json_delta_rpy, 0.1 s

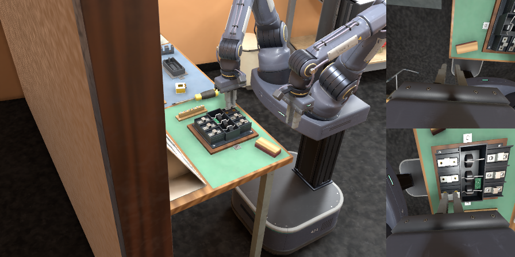R 401 15 944, -1 10 -99, 100 1 0, 11. L 341 289 1027, 0 0 -100, -1 -100 0, 20. Base. Camera 1146 1092 1915, -36 -67 -64, -88 48 0

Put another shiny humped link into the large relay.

{"right": {"position": {"x": 0.8, "y": -0.2, "z": -5.2}, "grip": 0.00}}
